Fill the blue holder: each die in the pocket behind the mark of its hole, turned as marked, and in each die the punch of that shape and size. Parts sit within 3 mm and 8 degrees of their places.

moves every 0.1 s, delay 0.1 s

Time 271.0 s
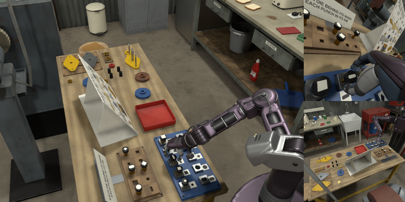C541 R522741441499600500412499547038t512514605i520564606m505564605r492534554l482533547e602668445

Rl500500501
R499495499l500500501
R497488499l501500503
R490481501e493485498
R479479503e482482497
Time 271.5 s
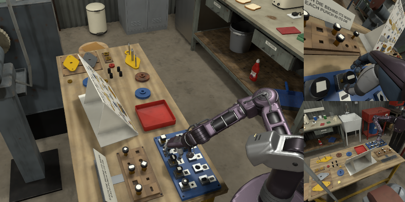C541 R522739441499600500412499547038t512514605i520564606m505564605r492533555l482533548e602667445

R466482506500499500500e471485496
R455488508e460490494
R449492510500499500500e454495492
R447495510501499500500e453502491
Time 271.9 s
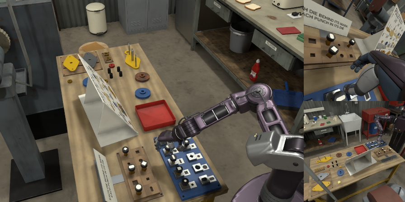C541 R510733444499600500411500546038t512514605i520564606m505564605r492533555l482533550e592661443

R447496510501499500500
R447497510501499500500
R449497510
R452499510501499501500
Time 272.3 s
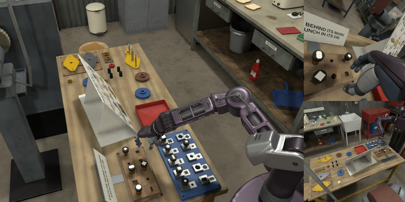C541 R489731448500600500411500545038t512514605i520564606m505564605r492533555l482533550e573663439

R460503508
R469509506
R480512504500500500500
R489513502
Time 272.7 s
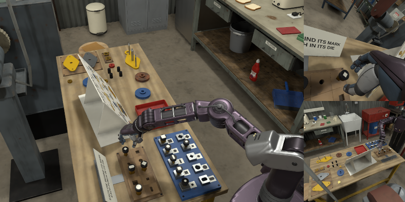C541 R473732451500600500410500544038t512514605i520564606m505564605r492533555l482533550e559671432

R496510500
hold
hold
hold
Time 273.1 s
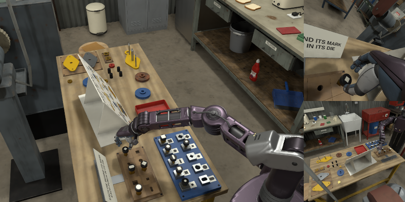C541 R470736452500600500410500544038t512514605i520564606m505564605r492533555l482533550e555675430

R501506500501500500500
R502512500
R502515500
R501512499
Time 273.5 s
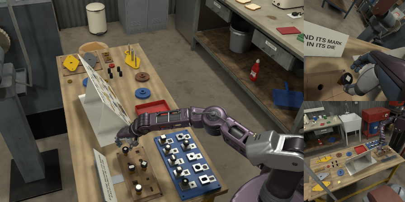C541 R470738452500600500410500544038t512514605i520564606m505564605r492533555l482533550e555677430

R500507499
R500502499
hold
hold
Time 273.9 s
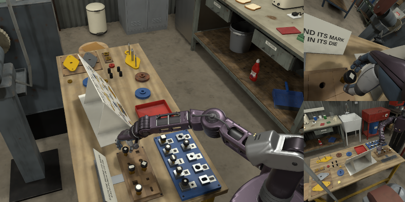C541 R470742452500600500410500544038t512514605i520564606m505564605r492533555l482533550e555679430

Rt500506500i500494500m500495500
hold
Ri500494500m500495500
Rt500505500i500493500m500495500
Rt500505500i500493500m500495500
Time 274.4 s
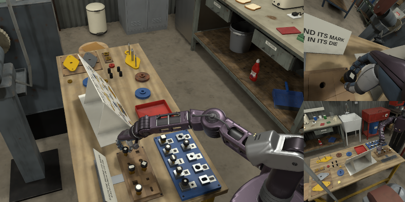C541 R470742452500600500410500544029t513519605i520559606m505560605r492533555l482533550e555679430

Rt500500499i500498499m500495500
Rt500500499m500495500
Rt500504499i500495499m500499500
Rt501512498i499492499m500498499l500500499
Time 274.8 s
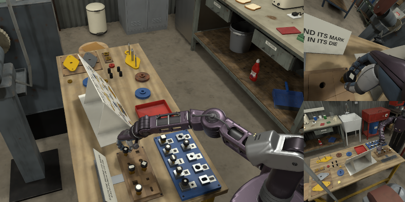C541 R470742452500600500410500544025t512518605i520556606m505555605r492533555l482533550e555679430

R500500498t502517496i499490498m500496497r500500498l500500498
R500495498t502517496e499494500
R500486499i499490497m499495498r500500497l500500498
R504475499l501500498
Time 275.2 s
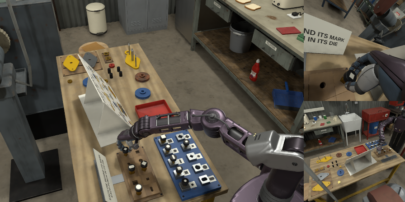C541 R470742452500600500410500544022t512520604i521556606m506554605r492533554l482533549e555678430

R511467498t502517496i498489497m499494498r500500498
R522465497t502518495i498488496m500494498r500500498l500500498
R534471497t503519495i497487496r500500498l500500498e535468517
R545480496t503520494m500494498r500500498e544470518
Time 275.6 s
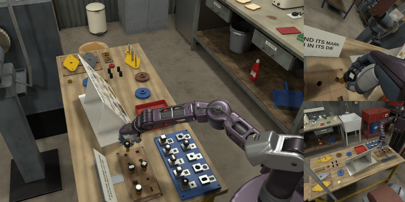C541 R474730452500600501410499544022t512521604i521555606m505554605r492533551l483533547e560669433

R553489496r500500498l500500498e550475517
R557495495e553481515
R559497495
R559499495r499501499l500501499
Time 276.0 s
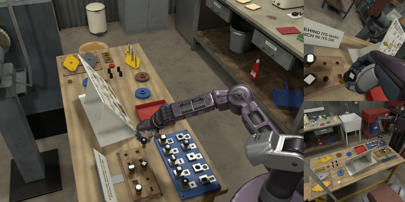C541 R494725451499600501410499544021t512521604i520556606m505554605r492533549l482533544e579659440

R559500495
R559501495500499499500
R559502495e557500499
R556504495r500501499l500501499e557509497
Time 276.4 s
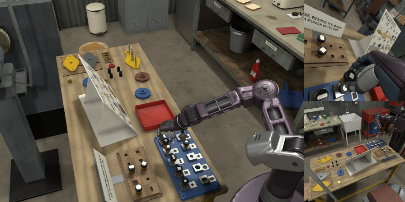C541 R517725450499600501410499544021t512521604i520556606m505554605r491534548l482534544e601657443

R553507495e557515494
R545512496
R533517497
R520518497
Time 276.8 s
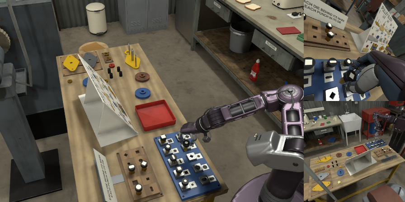C541 R538728449499600501410499543021t512521604i520556606m505554605r492535547l482535543e623662441

R509517498r500501500
R503512499
hold
hold
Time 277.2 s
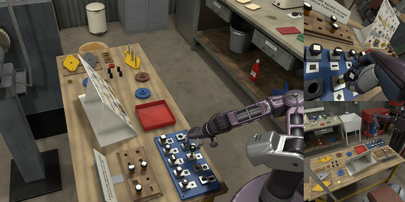C541 R543734448500600501410499543021t512521604i520556606m505554605r492535547l482535543e627666440

hold
hold
R499500499498501501500
R500500499497503502500
R500502499
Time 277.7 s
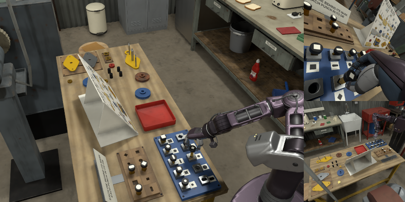C541 R543735448499600499410500544021t512521604i520556606m505554605r492536547l482535543e627666440

R500504499499501501500
R499505499
R499505499
R500505499
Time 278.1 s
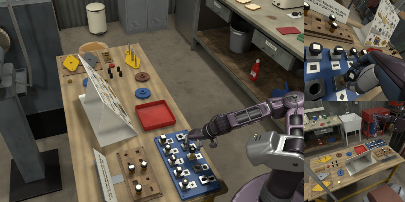C541 R543736448498600498411499546021t512521604i520556606m505554605r492536547l482535543e628668440

R500505499
R500505499
R499505499
R499504499
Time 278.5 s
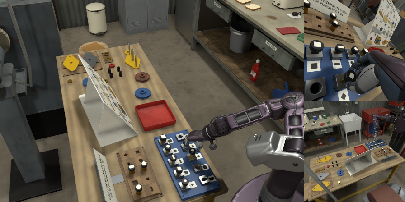C541 R543739448498600498411499546021t512521604i520556606m505554605r492536547l482535543e627669441

R500504499
R500505499
R500505499
hold
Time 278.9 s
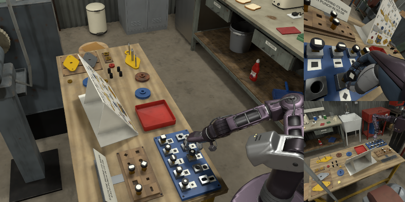C541 R543741449498600498411499546021t512521604i520556606m505554605r492536547l482535543e627670441

R499500498
hold
hold
Ri498486496
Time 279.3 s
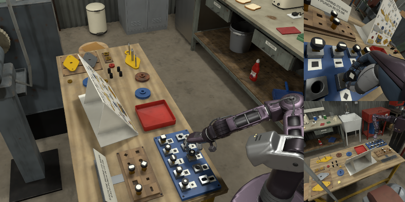C541 R543741448498600498411499546021t512521604i520556606m505554605r492536547l482535543e627671441

R500500499t502510498i499493498m500497499
Rt500499500i499500500m500499500
Rt500498500i500502500m500502500
Rt500496500i500504500m500504500
Rt500493500i500510499m500510500r500500501l500500501
